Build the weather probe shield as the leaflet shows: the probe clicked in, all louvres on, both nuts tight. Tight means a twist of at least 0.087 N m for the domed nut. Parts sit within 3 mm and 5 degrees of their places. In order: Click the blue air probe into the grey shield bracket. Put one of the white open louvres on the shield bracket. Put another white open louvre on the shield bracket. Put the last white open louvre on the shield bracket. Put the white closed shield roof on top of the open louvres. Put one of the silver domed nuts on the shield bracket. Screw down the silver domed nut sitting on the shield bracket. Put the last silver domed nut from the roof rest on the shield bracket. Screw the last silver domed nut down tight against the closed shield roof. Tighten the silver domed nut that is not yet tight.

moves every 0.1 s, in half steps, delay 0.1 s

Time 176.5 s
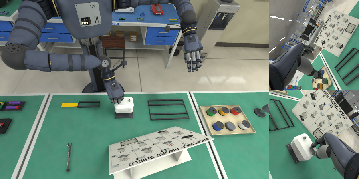C554 R491653343500600500555500417000t508540624i523553626m506545570r490542562l479540556e400586345 L577605369527590467516530594092t515506624i521399625m504400626r488399622l473403606e572567487

Rt508506498i497493497
Ri497493497
Rt509507498i497492497
Ri497491497
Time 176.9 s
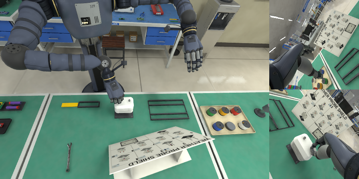C554 R491653343500600500555500417000t510538625i521555626m506545570r490542562l479540556e400586345 L577605369527590467516530594092t515506624i521399625m504400626r488399622l473403606e572567487

Rt508509497
hold
Rt502499499i499499499
Rt501497500i499502499
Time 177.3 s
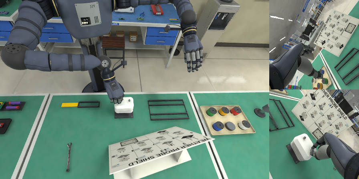C554 R491653343500600500555500417000t515537625i517557627m506545570r490542562l479540556e400586345 L577605369527590467516530594092t515506624i521399625m504400626r488399622l473403606e572567487

Rt501495500i499504499
Rt499496500i501503500
Rt494499500i505501500
Rt490503500i509498500
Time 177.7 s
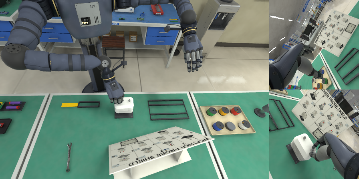C554 R491653343500600500555500417005t515532625i516560626m506545570r490542562l479540556e400586345 L577605369527590467516530594092t515506624i521399625m504400626r488399622l473403606e572567487

Rt490505500i509495500
Rt495506500i505494500
Rt502507499i500493499
Rt507509499i496491498
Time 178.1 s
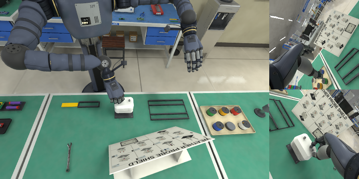C554 R491653343500600500555500417000t504536625i526556626m506545570r490542562l479540556e400586345 L577605369527590467516530594092t515506624i521399625m504400626r488399622l473403606e572567487

Rt508509498i495490497
Rt508505500i496494498
hold
Rt508505499
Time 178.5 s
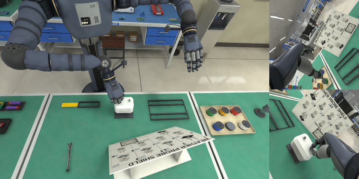C554 R491653343500600500555500417000t508540625i523553626m506545570r490542562l479540556e400586345 L577605369527590467516530594092t515506624i521399625m504400626r488399622l473403606e572567487

Rt508507498i497493497
Rt508507497
Rt508508497i497491496
Ri498491497
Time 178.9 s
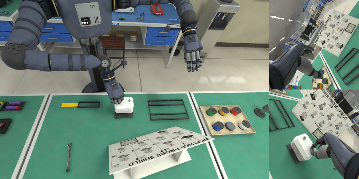C554 R491653343500600500555500417000t511538625i520556627m506545570r490542562l479540556e400586345 L577605369527590467516530594092t515506624i521399625m504400626r488399622l473403606e572567487

Rt507509497
hold
Rt502498500i498501500
Rt501495500i498504499
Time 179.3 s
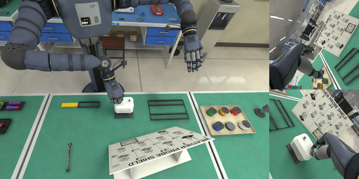C554 R491653343500600500555500417000t515537625i517557627m506545570r490542562l479540556e400586345 L577605369527590467516530594092t515506624i521399625m504400626r488399622l473403606e572567487

Rt500495500i499504499
Rt497497500i504502500
Rt492501500i508499500
Rt490504500i510496500
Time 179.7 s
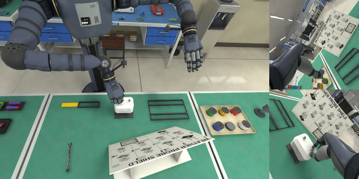C554 R491653343500600500555500417006t514532625i517560626m506545570r490542562l479540556e400586345 L577605369527590467516530594092t515506624i521399625m504400626r488399622l473403606e572567487

Rt493506500i507494500
Rt498507499i501494499
Rt505509499i497491498
Rt508509498i495490497
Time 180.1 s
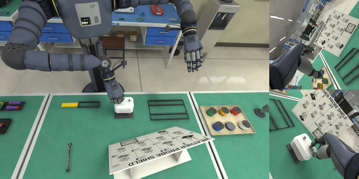C554 R491653343500600500555500417000t505537625i526555626m506545570r490542562l479540556e400586345 L577605369527590467516530594092t515506624i521399625m504400626r488399622l473403606e572567487

Rt509505500i496493499
hold
Rt508505499i497494497
Ri497493497
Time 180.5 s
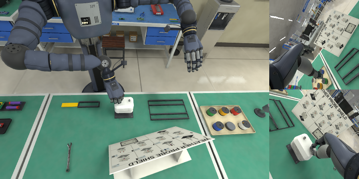C554 R491653343500600500555500417000t509539625i523554627m506545570r490542562l479540556e400586345 L577605369527590467516530594092t515506624i521399625m504400626r488399622l473403606e572567487

Rt508507498
Rt508508497i497492496
hold
Ri498490497
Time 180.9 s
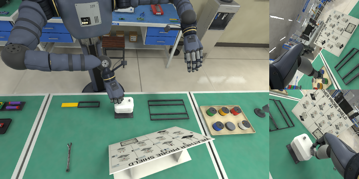C554 R491653343500600500555500417000t511538625i520556626m506545570r490542562l479540556e400586345 L577605369527590467516530594092t515506624i521399625m504400626r488399622l473403606e572567487

Rt506509497i499490497
Rt503499500i498500500
Rt502496500i499503500
Rt501495500i499504500
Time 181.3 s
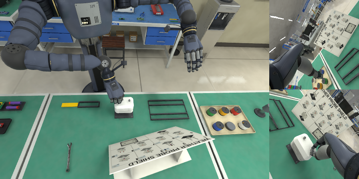C554 R491653343500600500555500417000t515536625i516557627m506545570r490542562l479540556e400586345 L577605369527590467516530594092t515506624i521399625m504400626r488399622l473403606e572567487

Rt498496499i502502499
Rt493499500i506500500
Rt490503500i509497500
Rt491506500i509495500
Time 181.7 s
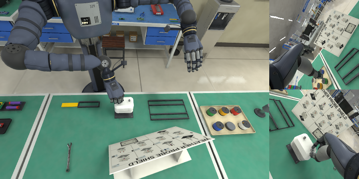C554 R491653343500600500555500417006t513532625i518560626m506545570r490542562l479540556e400586345 L577605369527590467516530594092t515506624i521399625m504400626r488399622l473403606e572567487

Rt496507500i504494499
Rt503508499i499493498
Rt507509499i495491498
Rt508509499i495491498
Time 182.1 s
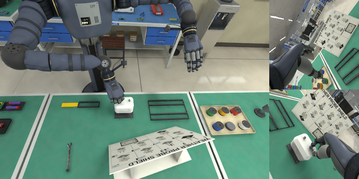C554 R491653343500600500555500417000t505538625i526554626m506545570r490542562l479540556e400586345 L577605369527590467516530594092t515506624i521399625m504400626r488399622l473403606e572567487

Rt508504499i497494498
Rt508505499
Rt509505498i498494497
Rt508506498i497493497
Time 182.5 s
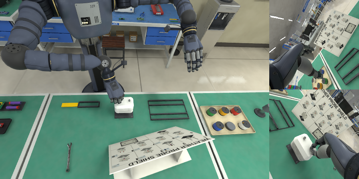C554 R491653343500600500555500417000t509539625i523554626m506545570r490542562l479540556e400586345 L577605369527590467516530594092t515506624i521399625m504400626r488399622l473403606e572567487

Rt508507498i496492497
hold
Rt507509497i497491496
Rt507509497
